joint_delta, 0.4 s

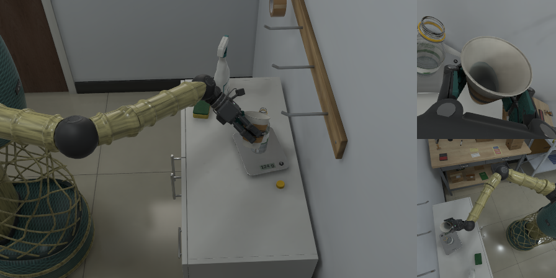R joints 106 30 64 81 48 68 57, 1041 -236 1081, 73 -38 -57, -7 -86 50, 73. Torso joints 675. Camera 841 -1312 2291, 3 66 -75, 100 -4 0

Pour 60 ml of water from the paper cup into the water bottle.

R509442472450520552426499
